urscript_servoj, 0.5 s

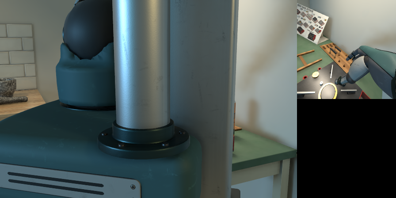R joints 93 41 96 -3 33, 50 -673 214, 31 -24 -92, -48 -87 7, 48, tips 15 4 125, 16 90 126, 6 44 74. Torso joints 728. Base. Camera -147 448 383, 28 -94 -19, -96 -28 -1
servoj([1.6313, 0.7079, 1.6807, -0.0511, 0.5681])
rq_move(127)
set_thumb([0.015, 0.004, 0.125])
set_index([0.016, 0.090, 0.126])
set_middle([0.006, 0.044, 0.074])
set_torso([0.728])
set_base([0.000, 0.000, 0.0000])

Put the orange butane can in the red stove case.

servoj([1.8006, 0.7855, 1.5688, -0.0567, 0.7389])
rq_move(124)
set_thumb([0.015, 0.003, 0.125])
set_index([0.016, 0.091, 0.125])
